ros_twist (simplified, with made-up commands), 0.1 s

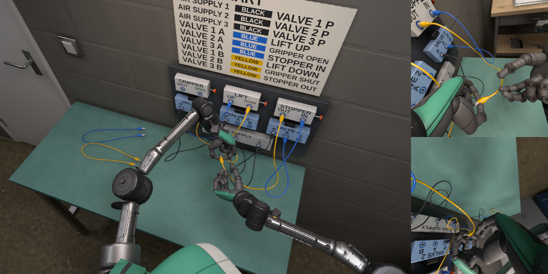R 520 64 263, 91 41 1, -23 54 -81, 28, tips 15 25 124, 24 68 126, 6 69 125, -10 40 66, -22 39 59. L 573 107 224, -44 7 -89, -46 83 30, 2, tips 18 -34 106, 18 -57 108, 6 -45 64, -10 -43 57, -22 -42 51. Base. Camera 42 -32 1104, 56 20 -80, 34 -94 -1

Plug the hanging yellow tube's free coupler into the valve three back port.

right_twist: {linear: {x: -0.015, y: 0.062, z: -0.040}, angular: {x: 0.01, y: 0.01, z: 0.16}}
right_gripper: {position: 0.028}
right_thumb: {thumb_x: 0.000, thumb_y: 0.000, thumb_z: 0.000}
right_index: {index_x: 0.000, index_y: 0.000, index_z: 0.000}
right_middle: {middle_x: 0.000, middle_y: 0.000, middle_z: 0.000}
right_ring: {ring_x: 0.000, ring_y: 0.000, ring_z: 0.000}
right_little: {little_x: 0.000, little_y: 0.000, little_z: 0.000}
left_twist: {linear: {x: 0.000, y: 0.000, z: 0.000}, angular: {x: 0.00, y: 0.00, z: 0.00}}
left_gripper: {position: 0.000}
left_thumb: {thumb_x: 0.000, thumb_y: 0.000, thumb_z: 0.000}
left_index: {index_x: 0.000, index_y: 0.000, index_z: 0.000}
left_middle: {middle_x: 0.000, middle_y: 0.000, middle_z: 0.000}
left_ring: {ring_x: 0.000, ring_y: 0.000, ring_z: 0.000}
left_little: {little_x: 0.000, little_y: 0.000, little_z: 0.000}
cmd_vel: {linear: {x: 0.000, y: 0.000}, angular: {z: 0.00}}
